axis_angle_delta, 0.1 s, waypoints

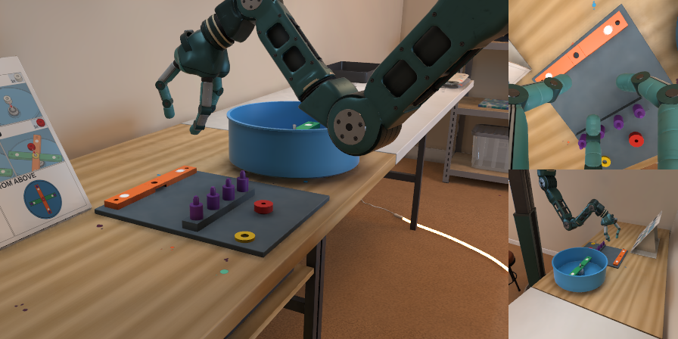R 525 -321 157, 25 -18 -95, -96 9 -27, 57, tips 0 -36 152, 32 19 152, -32 19 152. Base. Camera 415 636 370, -1 -95 -31, -100 1 1

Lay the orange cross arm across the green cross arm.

position: 1.0 -1.9 -1.9; rotation: 0.52 0.53 -0.67 5.1; gripper: 5.2; thumb: 0.0 0.3 -0.1; index: -0.4 -0.2 -0.1; middle: 0.5 -0.3 -0.1
